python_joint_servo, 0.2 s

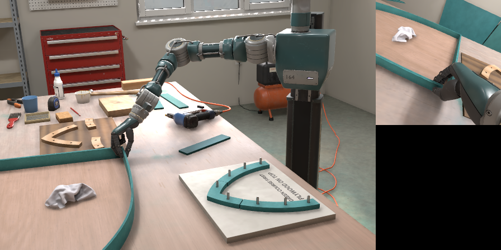R joints 71 84 -95 89 46 -35 89, 538 -535 35, 27 16 -95, 65 -76 6, 1, tips 16 38 124, 26 54 126, 7 54 125, -10 42 56, -22 42 51. Torso joints 644. Base. Camera 1854 389 684, -85 -42 -32, -43 90 -4
arm.servo_j([1.230, 1.467, -1.653, 1.554, 0.798, -0.606, 1.556])
arm.gripper.move(0.001)
arm.move_thumb(0.016, 0.038, 0.124)
arm.move_index(0.026, 0.054, 0.126)
arm.move_middle(0.007, 0.054, 0.125)
arm.move_ring(-0.010, 0.042, 0.056)
arm.move_little(-0.022, 0.042, 0.051)
torso.move(0.644)
base.move(0.000, 0.000, 0.000)

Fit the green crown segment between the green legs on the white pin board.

arm.servo_j([1.230, 1.475, -1.654, 1.555, 0.806, -0.605, 1.545])
arm.gripper.move(0.000)
arm.move_thumb(0.015, 0.063, 0.113)
arm.move_index(0.021, 0.040, 0.120)
arm.move_middle(0.005, 0.044, 0.120)
arm.move_little(-0.021, 0.042, 0.051)
